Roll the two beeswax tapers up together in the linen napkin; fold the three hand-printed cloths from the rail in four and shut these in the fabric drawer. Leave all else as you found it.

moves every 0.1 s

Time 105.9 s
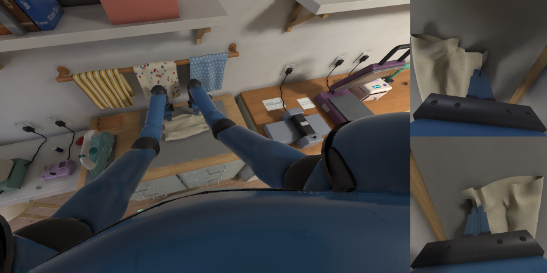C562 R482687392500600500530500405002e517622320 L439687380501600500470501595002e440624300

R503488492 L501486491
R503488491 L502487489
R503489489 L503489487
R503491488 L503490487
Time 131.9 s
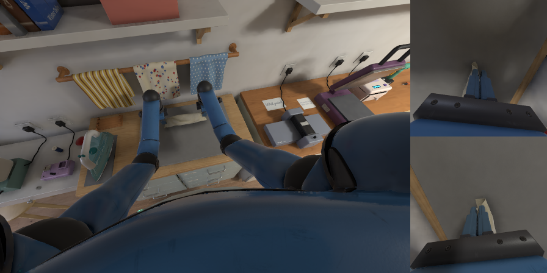C562 R495683386499600507523507403006e525635309 L432683371499600507477493597006e438635288

R501506495493500499500 L501507495493500499500
R501504497495500499500 L501504497495500499500
R501503497497500499500 L501503497497500499500
hold
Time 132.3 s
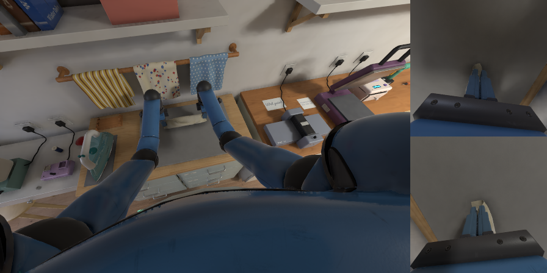C562 R496686384501600497523497403006e525633312 L433686369500600497477503597006e438633291

hold
hold
hold
hold
R500500500
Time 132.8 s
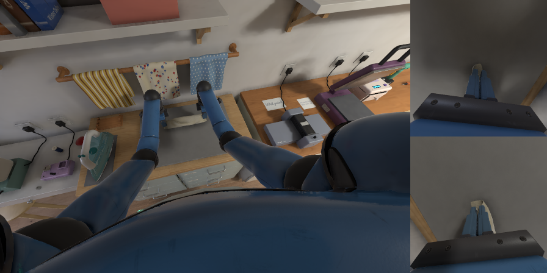C562 R496686384501600497523497403006e525633312 L433686369501600497477503597006e438633291

hold
hold
hold
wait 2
R500500499499500500500 L500500500499500500500
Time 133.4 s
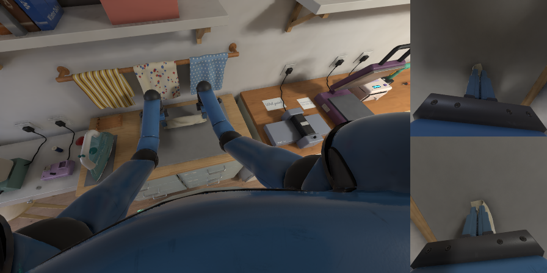C562 R496686384501600497523497403006e525633312 L433686369501600497477503597006e438633291

R500502498497500500500 L500502499497500499500
R500503498496500500500 L501503499496500499500
R501504498496500499500 L501504498496500499500
R501505498496500499500 L501505498496500499500
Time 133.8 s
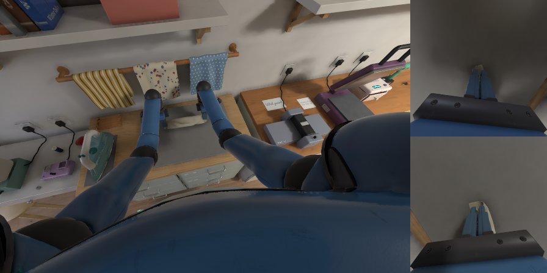C562 R496688383502600491523491403006e524631314 L433688368502600491477509597006e437631293

R500505498496500500500 L500504498496500499500
R500505498496500500500 L500504498496500499500
R501505498496500499500 L500505498496500499500
R500504498496500499500 L500505498496500499500
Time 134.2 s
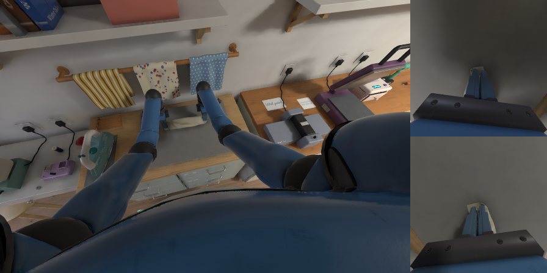C562 R496690383503599485523484404006e523628317 L433690368503599485477516596006e437627297

R500503498496500499500 L501504498496500499500
R500502499497500499500 L501503499497499499500
R500501499
R501501499
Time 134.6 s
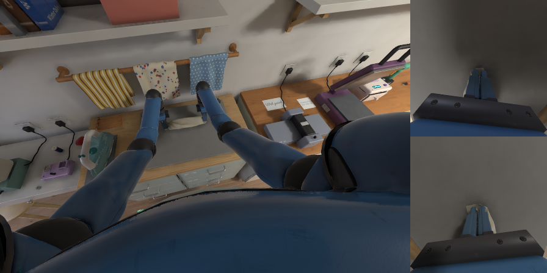C562 R496691382504598481523481405006e522625319 L433691368505598481477519595006e436625299

hold
L500500499
hold
hold
R500500500500500500540 L500500500500501500540
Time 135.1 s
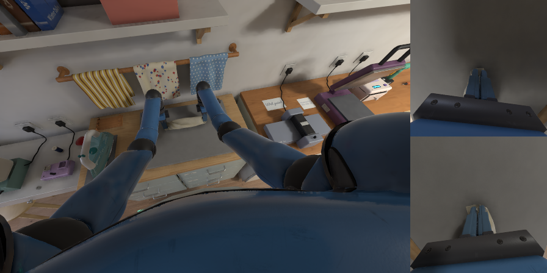C562 R496692382504598481523481405006e522625319 L433691367505598481477519595006e436625299

hold
hold
hold
hold
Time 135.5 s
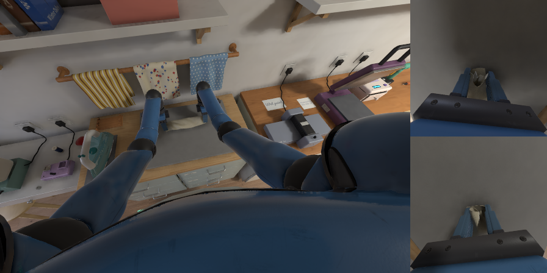C562 R496692382504598481523481405037e522625319 L433692367504598481478519596044e436625299

hold
hold
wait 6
R503496500502500501500 L497497498502499500500
R507492500505500501500 L493492497504499501500
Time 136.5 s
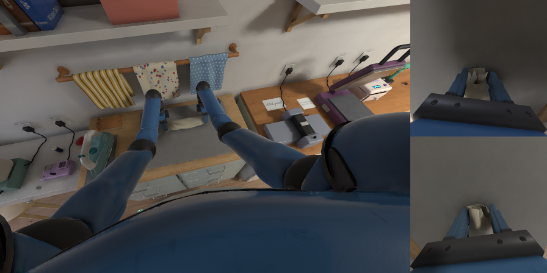C562 R497691383504598483523482404046e523626318 L432691367504598483477518596046e436626298

R514488500506500501500 L487488494507500502500
R519484501508500503500 L483484493509500501500
R519482501508501506500 L483482492509500499500
R516481500507501508500 L486481492510499497500
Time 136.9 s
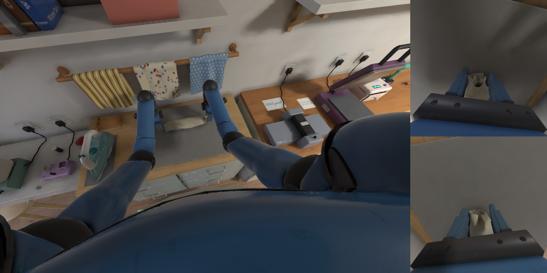C562 R504684383498600494523495403046e529635311 L426684365504600495477506597046e434634289

R514481499507501508500 L488481492510499495500
R512482497507501508500 L490482492510500495500
R510483496506501508500 L492483493509499496500
R507485496505500507500 L495485494507499496500
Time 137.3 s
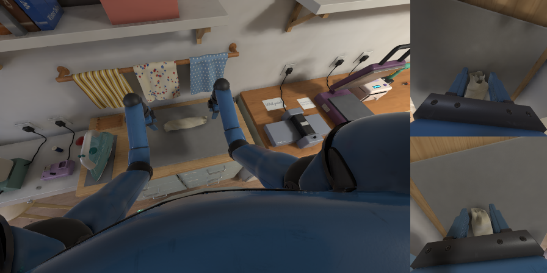C562 R509676382485599505521508403046e535640305 L421676361510599511475492597046e431640280

R504489497504500505500 L498489495506500497500
R502493498503501503500 L499493497504500498500
L500497499
R500499500 L500499500
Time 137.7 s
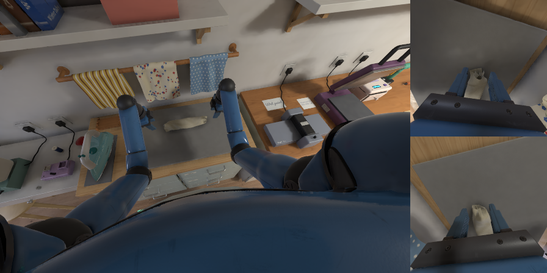C562 R511673381480598510520514403046e537642302 L421673360514598517475487596046e430642277

hold
hold
hold
R500495500e500495500 L500495499e500496499
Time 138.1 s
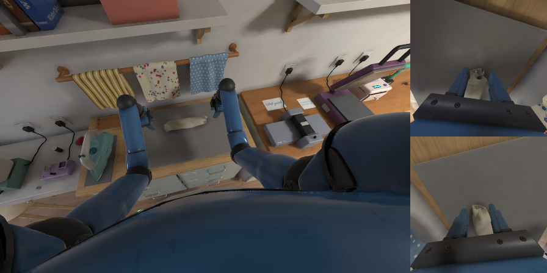C562 R511673381481598510520513403046e537642302 L421673360514598517475487596046e431642277

R500488500e500488500 L500488500e500489499
R500481500e500482500 L500481500e500482500
R500475499e500479501 L500475500e500479501
R500474499e500479501 L500474499e500479501
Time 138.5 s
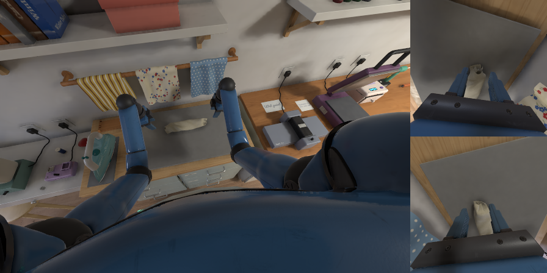C562 R511671381481598510520514403046e537642302 L421671360514598517475487596046e430642277

R500479499e500480500 L500479499e500481499
R500481500e500480500 L500481500e501481499
R500481500e500480500 L500480500e501480499
R500480500e500480500 L500479500e500480499
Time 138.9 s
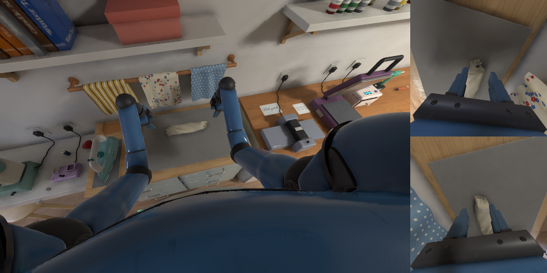C562 R511671381481598510520514403046e537642303 L421671360514598517475487596046e430642277

R500482499e501481499 L501483500e501481498
R500489499e501484498 L501489500e501485497
hold
hold
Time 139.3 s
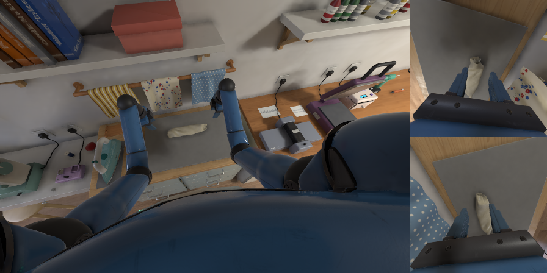C562 R510673381481598509520513403046e537642302 L421673360514598517475487596046e431642277

hold
hold
hold
B499499500
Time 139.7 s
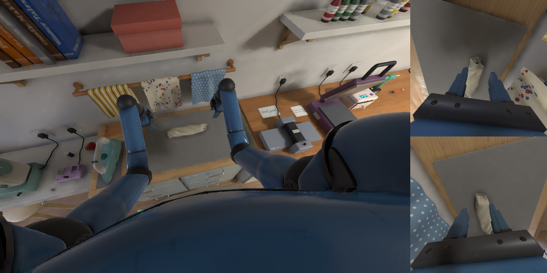C562 R511673381481598509520513403046e537642302 L421673360514598517475487596046e431642277

B497494500
L500499499 B493487500
B489480500
R504499499500500501500 B485474500
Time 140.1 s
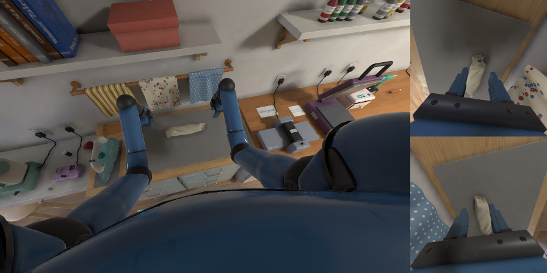C562 R511673381481598509520513403046e540642301 L421673360514598517475487596046e434642276

B482469500
B479464501
B477460501
B476458500
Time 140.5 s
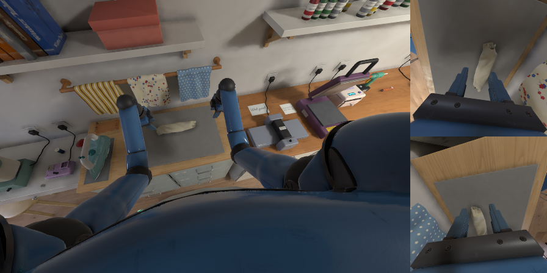C562 R511672381480598509520513403046e537642302 L421672360514598517475487596046e431642277

B475457500
B474456501
B475457501
B477459500
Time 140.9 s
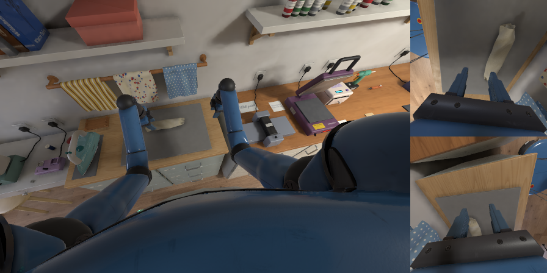C562 R510673381480598509520513403046e537642302 L421672360514598517475487596046e430642277

B478462500
B480466500
B484471500
B487477500
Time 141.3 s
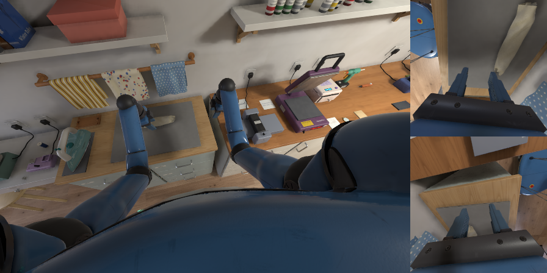C562 R510672381480597509520514403046e538642302 L420672360514598517475487596046e431642277

R498500501 B490484500
B494491500
hold
hold
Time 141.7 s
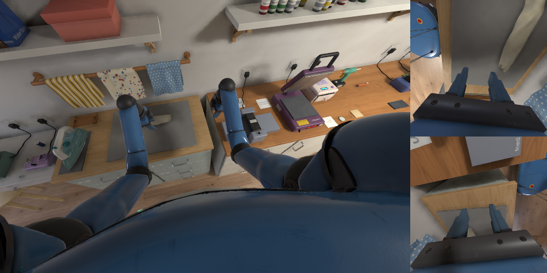C562 R510672381480597510520514403046e536642302 L420672360513598517475487596046e429642277

hold
hold
hold
hold
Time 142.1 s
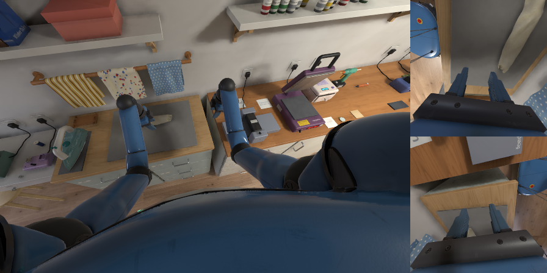C562 R511673381480598509520513403046e538642302 L421673360514598517475487596046e431642277

hold
hold
hold
R498498501501504501500 L499498501501500501500
